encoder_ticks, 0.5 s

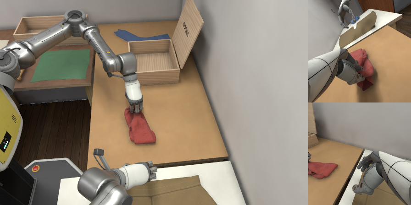R joints 83 79 -81 110 -95 37 -119, 601 -170 931, -3 47 -88, 100 6 0, 53, tips 13 16 134, 25 85 135, 6 85 135, -11 86 131. L joints 71 69 -71 117 99 -46 -17, 594 165 844, 1 -3 -100, -25 97 -3, 1, tips 16 -38 135, 25 -54 135, 6 -55 135, -12 -52 132. Torso joints 586. Base. Camera 621 -522 1697, 7 65 -76, 100 -9 1
2993,2946,1126,3301,966,2471,699,53,13,16,134,25,85,135,6,85,135,-11,86,131,2855,2829,1238,3376,3179,1530,1849,1,16,-38,135,25,-54,135,6,-55,135,-12,-52,132,586,0,0,2048

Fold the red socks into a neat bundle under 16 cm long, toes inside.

2992,2946,1126,3302,965,2471,700,53,13,16,134,25,85,135,6,85,135,-11,86,131,2917,2813,1245,3366,3209,1481,1876,0,19,-59,129,22,-45,132,6,-49,133,-12,-52,132,587,0,0,2048
